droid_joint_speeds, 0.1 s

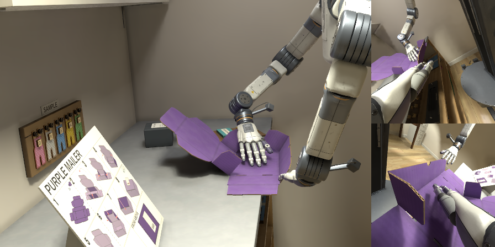R joints 37 38 -78 92 -93 51 113, 360 -76 786, -7 3 -100, -26 97 4, 30, tips 55 104 74, 26 143 97, 4 154 101, -18 144 98, -40 123 85. L joints 33 80 -107 103 0 26 22, 206 305 792, 5 -23 -97, -20 95 -23, 30, tips 55 -104 75, 27 -143 97, 4 -153 102, -18 -145 98, -40 -122 85. Torso joints 816. Base. Camera 248 1558 1335, 21 -95 -23, -98 -19 -8

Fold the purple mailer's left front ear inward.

[0.00, 0.00, 0.00, -0.01, 0.01, 0.00, -0.01, 0.85, 0.000, 0.000, 0.000, 0.000, 0.000, 0.000, 0.000, 0.000, 0.000, 0.000, 0.000, 0.000, 0.000, 0.000, 0.000, -0.32, -0.23, 0.18, 0.28, 0.40, -0.50, -0.48, 0.69, 0.000, 0.000, 0.000, 0.000, 0.000, 0.000, 0.000, 0.000, 0.000, 0.000, 0.000, 0.000, 0.000, 0.000, 0.000, 0.000, 0.000, 0.000, 0.00]
